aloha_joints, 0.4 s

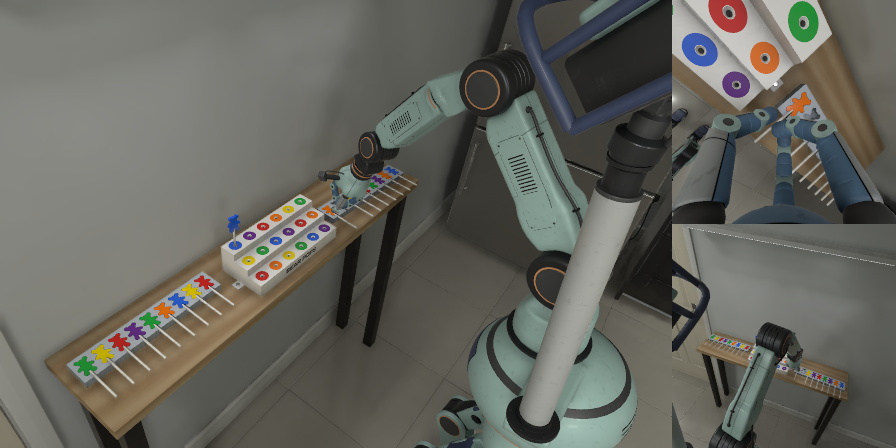R joints 7 29 106 14 14 47, 571 -61 78, 41 0 -91, 37 -92 17, 12, tips 0 -17 146, -6 -3 134, -15 9 147. Torso joints 291. Base. Camera -58 828 908, 44 -63 -64, -77 -63 9
[0.124, 0.514, 1.850, 0.241, 0.250, 0.816, 0.08, 0.000, -0.017, 0.146, -0.006, -0.003, 0.134, -0.015, 0.009, 0.147, 0.291, 0.000, 0.000, 0.000]

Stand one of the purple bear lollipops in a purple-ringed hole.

[0.288, 0.719, 1.449, 0.085, 0.783, 0.821, 0.08, 0.000, -0.017, 0.146, -0.006, -0.003, 0.134, -0.015, 0.009, 0.147, 0.291, 0.000, 0.000, 0.000]
